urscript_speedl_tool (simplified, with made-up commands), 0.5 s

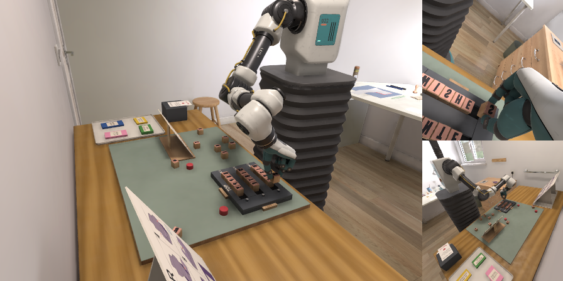R 200 448 696, 0 100 -1, 93 0 37, 8, tips 15 30 124, 15 63 125, 7 44 63, -10 42 56, -22 42 51. Base. Camera 534, 1 44 90, 100 -2 0

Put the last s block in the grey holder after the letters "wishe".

speedl(in_tool([0.000, 0.008, 0.029, 0.00, 0.01, -0.09]), a=5)
rq_move(255)
set_thumb([0.000, 0.000, 0.000])
set_index([0.000, 0.000, 0.000])
set_middle([0.000, 0.000, 0.000])
set_ring([0.000, 0.000, 0.000])
set_little([0.000, 0.000, 0.000])
set_base([0.000, 0.000, 0.000])
